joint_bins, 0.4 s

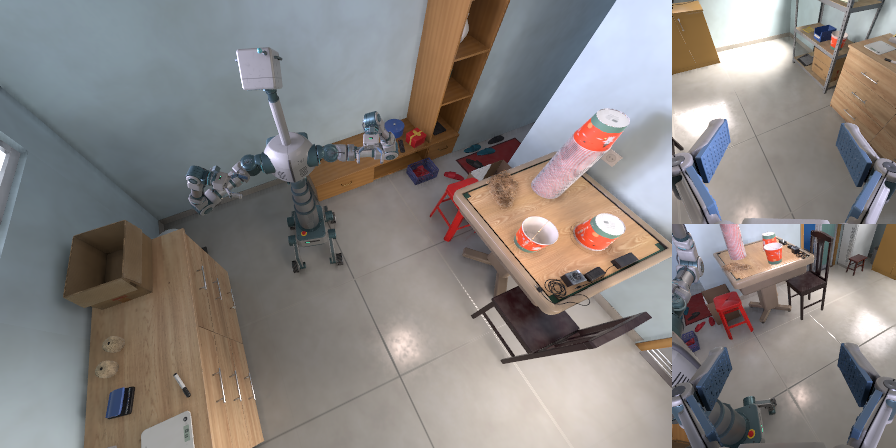R joints 75 55 -7 117 -56 83 2, 346 -200 1328, 23 91 -34, 97 -26 -5, 96. L joints 45 81 33 125 -82 92 25, 336 390 1349, 91 -23 -35, -25 -97 -2, 96. Torso joints 325. Base. Camera 1217 163 2314, -52 2 -86, 15 99 -6

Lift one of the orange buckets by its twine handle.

128 128 128 129 128 128 129 255 128 127 129 128 128 129 128 255 128 194 173 162
